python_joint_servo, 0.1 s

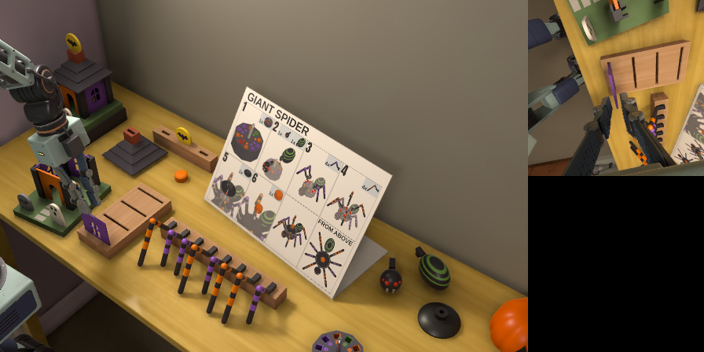R joints -35 5 -24 139 -21 41 118, 323 -18 138, 0 -27 -96, 100 -1 1, 18. Torso joints 337. Base. Camera -306 -869 1131, 61 40 -68, 55 -84 0
arm.servo_j([-0.614, 0.084, -0.427, 2.428, -0.367, 0.722, 2.058])
arm.gripper.move(0.018)
torso.move(0.337)
base.move(0.000, 0.000, 0.000)

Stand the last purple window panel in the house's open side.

arm.servo_j([-0.609, 0.112, -0.430, 2.422, -0.347, 0.714, 2.097])
